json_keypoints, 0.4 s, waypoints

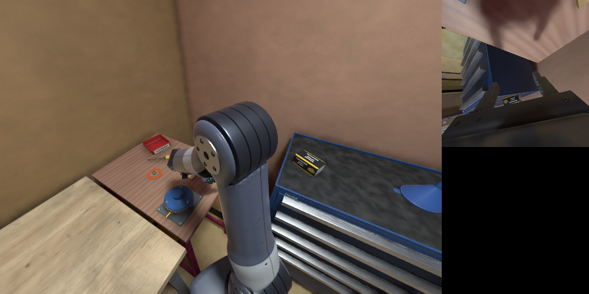R 428 -56 92, 7 -71 -70, 100 3 6, 75. Base. Camera 19 121 612, 71 -30 -64, -39 -92 0
{"arm": {"points": [420.1, 29.9, 175.1, 380.5, -57.4, 88.8, 475.3, -54.1, 94.2]}, "base": [0.0, 0.0, 0.000]}

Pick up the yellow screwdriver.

{"arm": {"points": [529.9, 33.2, 192.3, 497.0, 11.3, 69.5, 588.4, -9.1, 85.4]}}
